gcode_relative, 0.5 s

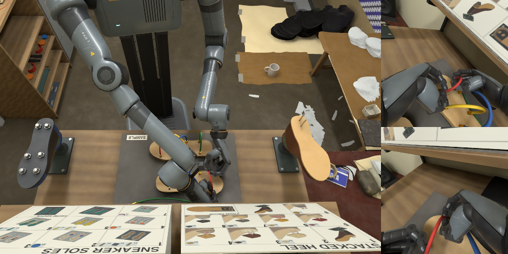R 630 162 45, -32 59 -74, 94 13 -31, 0, tips 17 36 107, 24 48 107, 6 45 63, -14 43 56. L 565 161 70, 50 -71 -49, -62 -69 37, 0, tips 16 -39 108, 24 -50 110, 6 -45 63, -14 -43 57. Base. Camera 866 6 998, -47 12 -87, 19 98 3

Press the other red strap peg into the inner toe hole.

T1 G91 G1 X-1.2 Y-1.9 Z-2.5 A-0.1 B-0.1 C0.0 S0.5
